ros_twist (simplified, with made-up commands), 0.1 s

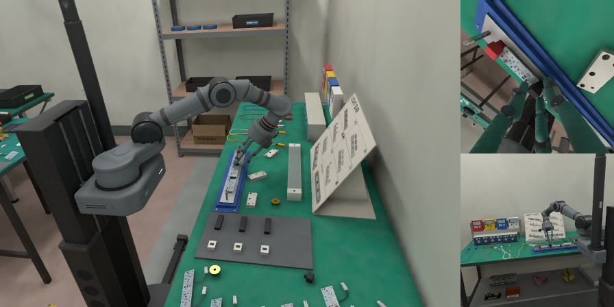R 410 323 55, -58 1 -82, 82 0 -58, 32. Base. Camera 599 -778 734, -17 85 -50, 98 16 -7

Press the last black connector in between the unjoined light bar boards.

twist: {linear: {x: 0.025, y: -0.054, z: 0.034}, angular: {x: 0.21, y: -0.11, z: 0.25}}
gripper: {position: 0.032}
cmd_vel: {linear: {x: 0.000, y: 0.000}, angular: {z: 0.00}}
